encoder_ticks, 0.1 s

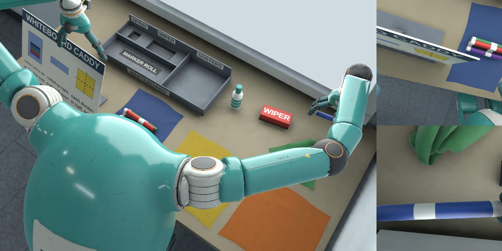R joints 83 77 -55 61 89 -88 -86, 584 -502 116, 4 0 -100, 0 100 0, 126, tips 0 -77 144, 12 73 146, -12 72 146. L joints 150 101 -98 129 -58 97 -31, 339 283 310, -1 0 -100, 2 -100 0, 126, tips 0 75 146, 12 -74 147, -12 -74 147. Torso joints 410. Base. Camera -318 -353 1264, 49 20 -85, 42 -91 3
2994,2919,1420,2740,3060,1052,1066,126,0,-77,144,12,73,146,-12,72,146,3753,3196,931,3521,1386,3147,1699,126,0,75,146,12,-74,147,-12,-74,147,410,0,0,2048

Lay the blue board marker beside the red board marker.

2971,2961,1433,2855,3075,1043,1152,117,0,-75,145,12,71,146,-12,68,147,3753,3196,931,3521,1386,3147,1699,126,0,75,146,12,-74,146,-12,-73,147,410,0,0,2048
